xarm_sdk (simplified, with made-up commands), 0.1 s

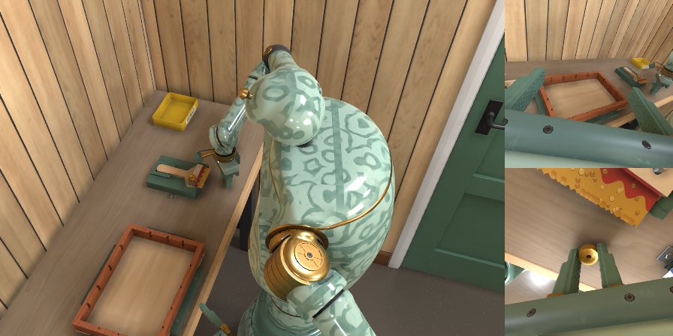R 245 -320 870, -1 -1 -100, 48 -88 0, 23. L 272 298 1129, 67 -72 -15, -73 -68 3, 110. Base. Camera 102 727 2138, 4 -66 -75, -100 -6 1
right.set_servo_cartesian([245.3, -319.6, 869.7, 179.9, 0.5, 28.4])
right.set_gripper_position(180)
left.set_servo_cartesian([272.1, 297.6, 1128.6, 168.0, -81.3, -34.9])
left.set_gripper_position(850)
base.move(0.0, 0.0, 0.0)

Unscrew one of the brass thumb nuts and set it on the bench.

right.set_servo_cartesian([245.4, -319.6, 864.4, 179.8, 0.4, 28.3])
right.set_gripper_position(296)
left.set_servo_cartesian([271.9, 297.7, 1128.9, 168.0, -81.4, -34.9])
base.move(0.0, 0.1, 0.0)
